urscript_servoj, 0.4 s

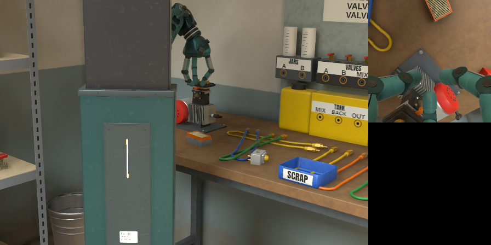R joints 15 14 100 -43 -109 -101, 425 -169 198, 4 -2 -100, 34 94 -1, 25, tips 0 -20 152, 19 11 151, -17 10 151. Torso joints 818. Base. Camera -1410 -169 505, 97 2 -24, 3 -100 1
servoj([0.2625, 0.2512, 1.7482, -0.7590, -1.9060, -1.7688])
rq_move(212)
set_thumb([0.000, -0.020, 0.152])
set_index([0.019, 0.011, 0.151])
set_middle([-0.017, 0.010, 0.151])
set_torso([0.818])
set_base([0.000, 0.000, 0.0000])

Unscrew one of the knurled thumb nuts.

servoj([0.2224, 0.5938, 1.2255, -0.7142, -1.9748, -1.4038])
rq_move(206)
set_thumb([0.000, -0.022, 0.153])
set_index([0.020, 0.012, 0.152])
set_middle([-0.019, 0.012, 0.153])
set_base([0.000, 0.000, -0.0005])
